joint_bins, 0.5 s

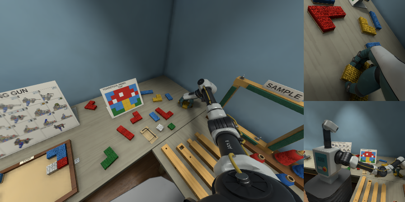R joints 43 49 54 72 -85 -67, 508 -552 22, 0 0 -100, 75 66 0, 36, tips 15 20 125, 24 71 126, 6 71 126, -10 40 66, -22 39 60. Torso joints 258. Base. Head -26 38. Camera 123 -43 600, 64 -34 -69, -43 -90 4

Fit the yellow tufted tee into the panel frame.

127 132 136 131 124 135 52 129 139 125 127 124 127 128 125 126 128 128 126 128 128 126 128 128 128 128 128 128
